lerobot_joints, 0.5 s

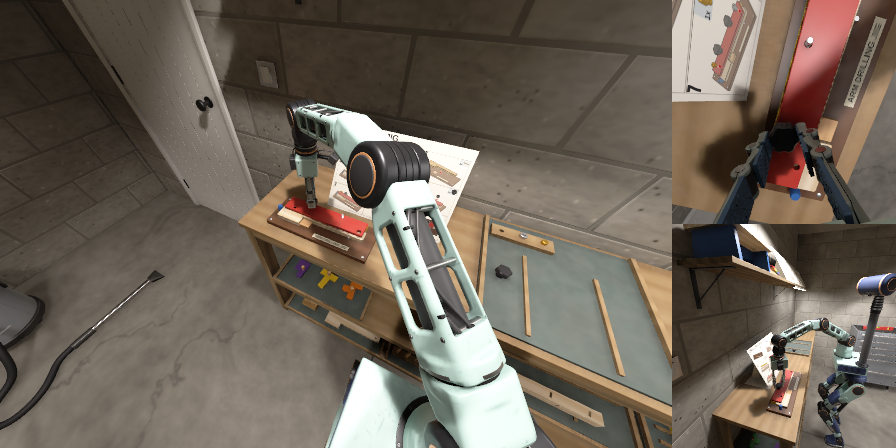R joints -42 58 17 47 -14 77 115, 469 503 85, 0 0 -100, -87 -49 0, 34. Torso joints 325. Base. Camera -10 170 608, 59 30 -75, 45 -89 0
{"j1.pos": -42.4, "j2.pos": 58.0, "j3.pos": 16.6, "j4.pos": 46.5, "j5.pos": -14.3, "j6.pos": 77.2, "j7.pos": 115.3, "grip.pos": 25, "t1.pos": 324.6, "forward.pos": 0.0, "left.pos": 0.0, "turn_left.pos": 0.0}

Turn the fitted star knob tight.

{"j1.pos": -43.8, "j2.pos": 58.2, "j3.pos": 13.0, "j4.pos": 45.5, "j5.pos": -10.9, "j6.pos": 77.8, "j7.pos": 133.2, "grip.pos": 19, "t1.pos": 324.6, "forward.pos": 0.0, "left.pos": -0.1, "turn_left.pos": 0.0}
